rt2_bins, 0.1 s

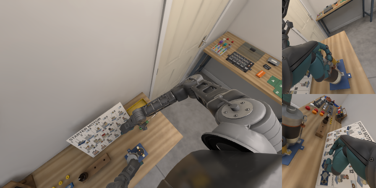R 340 -60 172, 0 0 -100, 34 94 0, 5, tips 17 32 107, 18 62 108, 6 43 74, -10 40 66. L 146 64 197, -7 -1 -100, -9 100 0, 1, tips 10 -35 105, 26 -58 108, 7 -45 69, -10 -42 62. Base. Camera 200 -46 1027, 28 -32 -90, -75 -66 0

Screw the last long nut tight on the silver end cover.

0 128 128 128 128 128 128 241 128 128 128 128 128 128 128 128 128 128 128 128 128 128 128 128 128 128 243 130 128 128 126 128 128 128 128 128 128 128 128 128 128 128
